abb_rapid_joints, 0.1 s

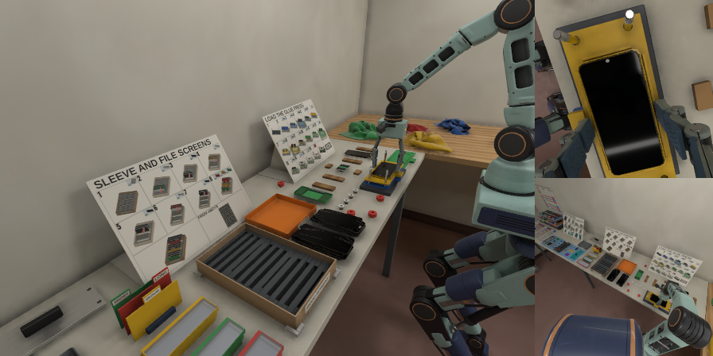R joints 34 15 35 124 -12 45 -83, 409 -20 891, 0 0 -100, 100 2 0, 76. Torso joints 280. Base. Camera 159 1088 1360, 55 -71 -44, -80 -59 -5
MoveAbsJ [34.4,14.8,34.7,123.5,-11.6,44.6,-83.3], vmax, fine, tool0;
g_MoveTo 76.1;
Set_torso [279.8];
Set_base [0.0,0.0,0.0];

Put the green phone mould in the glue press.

MoveAbsJ [35.0,14.4,34.7,123.4,-11.3,44.9,-84.1], vmax, fine, tool0;
g_MoveTo 81.9;
Set_base [-0.1,0.1,0.0];
